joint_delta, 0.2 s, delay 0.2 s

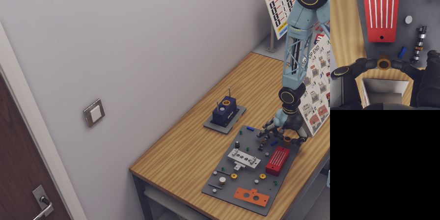R joints 6 37 1 140 -10 1 -4, 472 -39 34, 4 0 -100, 99 13 4, 31, tips 0 -31 158, 30 115 165, 0 23 159, -30 115 165. Torso joints 556. Camera -174 1180 1424, 58 -50 -65, -73 -66 -14

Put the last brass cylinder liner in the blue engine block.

R502493502502500505500485t500505498i500488507m500493497r500488507
